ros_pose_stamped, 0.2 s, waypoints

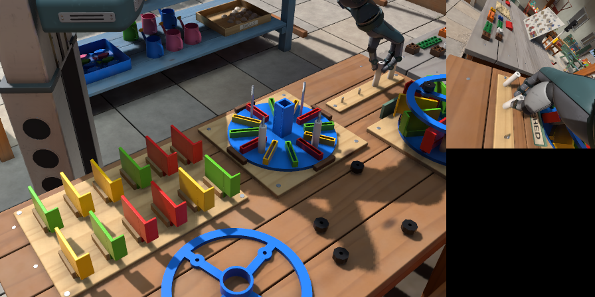R 746 53 61, -1 0 -100, 100 5 -1, 6, tips 16 36 125, 21 59 125, 4 55 126. Base. Camera 304 -1024 680, 3 77 -64, 100 -3 0
pose: {position: {x: 0.7460, y: 0.0525, z: 0.0612}, orientation: {x: -0.688, y: -0.726, z: 0.002, w: 0.002}}
gripper: {position: 0.0063}
thumb: {thumb_x: 0.0163, thumb_y: 0.0356, thumb_z: 0.1246}
index: {index_x: 0.0215, index_y: 0.0588, index_z: 0.1251}
middle: {middle_x: 0.0037, middle_y: 0.0550, middle_z: 0.1260}
base: {forward: 0.0000, left: 0.0000, turn_left: 0.000}

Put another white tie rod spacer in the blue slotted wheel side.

pose: {position: {x: 0.7460, y: 0.0525, z: 0.0781}, orientation: {x: -0.689, y: -0.725, z: 0.003, w: 0.001}}
gripper: {position: 0.0000}
thumb: {thumb_x: 0.0160, thumb_y: 0.0460, thumb_z: 0.1216}
index: {index_x: 0.0210, index_y: 0.0539, index_z: 0.1235}
middle: {middle_x: 0.0042, middle_y: 0.0494, middle_z: 0.1238}
base: {forward: -0.0004, left: 0.0000, turn_left: 0.000}
